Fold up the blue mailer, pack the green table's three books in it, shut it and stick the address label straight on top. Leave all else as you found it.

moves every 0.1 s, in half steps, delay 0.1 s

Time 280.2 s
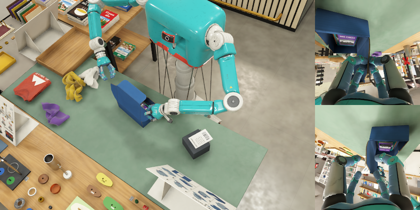C555 R395820536528563428592461501047t500470623i531500623m500530623r470500623e380757641 L456831475429566526511547412005t500510620i506500619m500492621r492500620e565786457

R509516482500502500500t500506499i492500498m500491498r508500498 Li476498479m499524482r528498474
R512524470t500501500i498500500m500498500r502500500 Li476498479m499524482r528498474
R514526466t500506499i492500498m500492498r509500498e495514457 Li476498479m499524483r528498474
R513526468t500499501i501500501m500501501r499500501e497514460 Li476498479m499524483r528498474
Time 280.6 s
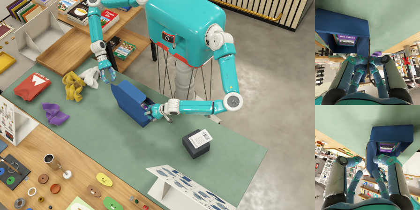C555 R397824531527563428592460500039t500473622i527500622m500525622r474500622e379759637 L456831475429566526511547412005t500510620i506500619m500492621r492500620e565786457

R513526468501500498500t500504499i495500499m500495499r505500499e499516460 Li476498479m499524483r528498474
R511520476t500498501i502500502m500503502r497500502e500514471 Li476498479m499524483r528498474
Li476498479m499524483r528498474
R501500498t500498501r497500501 Li476498479m499524483r528498474
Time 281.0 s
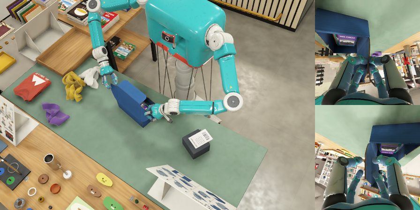C555 R399830525528563428591459500036t500475622i525500622m500524622r476500623e379762629 L456831475429566526511547412005t500510620i506500619m500492621r492500620e565786457

Li476498479m499524483r528498474
R502498501t500505500i495500500m500495500r505500500 Li476498479m499524483r528498474
Li476498479m499524483r528498474
Rt500505500i495500500 Li476498479m499524483r528498474
Rt500503499i495500498m500495498r504500498 Li476498479m499524483r528498474
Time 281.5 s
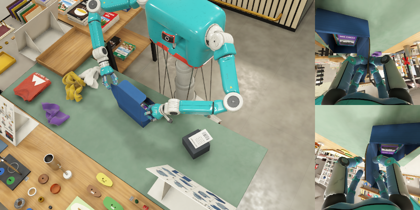C555 R399830525528563428591459500033t500477623i523500623m500523623r477500623e379762629 L456831475429566526511547412005t500510620i506500619m500492621r492500620e565786457

Rt500507498i489500496m500489496r510500496 Li476498479m499524483r528498474
Rt500501500i499500500m500499500r501500500 Li476498479m499523483r528498474
Rt500503501i497500501m500498501r502500501 Li476498479m499523483r528498474
Rt500502501i499500502m500499502r501500502 Li476498479m499523483r528498474
